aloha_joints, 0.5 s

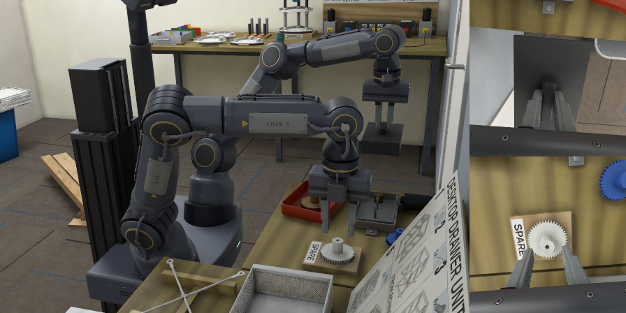R joints -2 24 12 74 -24 88 -75, 498 -222 78, 0 0 -100, 100 0 0, 38. L joints -6 34 14 49 -28 103 -77, 544 208 143, 0 0 -100, -100 0 0, 15. Torso joints 272. Base. Camera 627 -1105 598, -33 86 -38, 94 34 -5
[-0.113, 0.586, 0.245, 0.856, -0.480, 1.803, -1.342, 0.14, -0.028, 0.412, 0.216, 1.294, -0.424, 1.531, -1.302, 0.34, 0.272, 0.000, 0.000, 0.000]

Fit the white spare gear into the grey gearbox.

[-0.113, 0.587, 0.245, 0.854, -0.481, 1.804, -1.342, 0.00, -0.024, 0.414, 0.212, 1.322, -0.427, 1.501, -1.291, 0.34, 0.272, 0.000, 0.000, 0.000]
